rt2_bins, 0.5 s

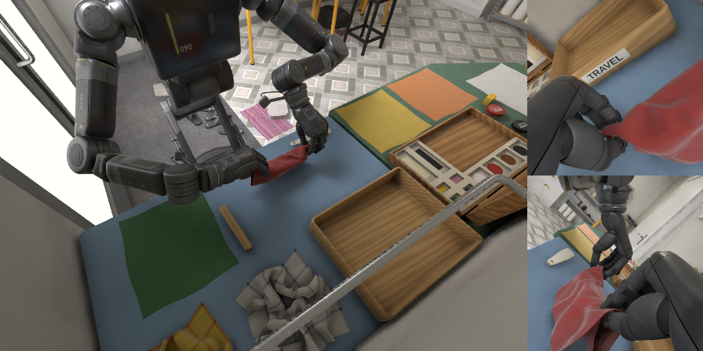R 460 -26 110, 7 57 -82, -14 82 56, 0, tips 15 39 126, 22 50 126, 4 48 126, -13 47 122, -28 49 109. L 451 155 67, 14 1 -99, -98 -11 -14, 0, tips 15 -41 123, 21 -56 125, 4 -56 124, -13 -52 122, -27 -54 109. Base. Camera 824 -219 663, -50 28 -82, 52 85 -2

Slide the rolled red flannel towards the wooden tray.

0 157 161 129 119 101 121 255 128 128 128 128 128 128 128 128 128 128 128 128 128 128 128 160 162 131 129 101 120 255 128 128 128 128 128 128 128 128 128 128 128 128 128 128 128 128 128 128
